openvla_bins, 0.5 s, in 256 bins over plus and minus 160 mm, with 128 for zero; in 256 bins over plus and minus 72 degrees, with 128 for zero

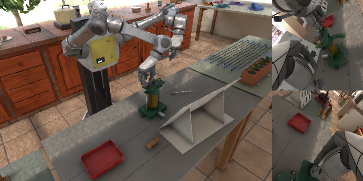R 61 -38 1006, 2 82 57, -84 32 -43, 1, tips 17 39 134, 17 64 136, 7 47 79, -11 43 71. L 225 -199 1156, 3 83 56, 34 -54 77, 14, tips 16 -30 122, 18 -72 124, 7 -47 80, -11 -44 71. Base. Camera 765, -3 -82 -57

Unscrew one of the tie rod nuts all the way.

128 129 128 126 65 84 0 129 133 127 129 124 126 128 128 125 128 128 125 128 128 128 128 128 128 34 128 128 128 128 128 128 128 128 128 128 128 128 128 128 128
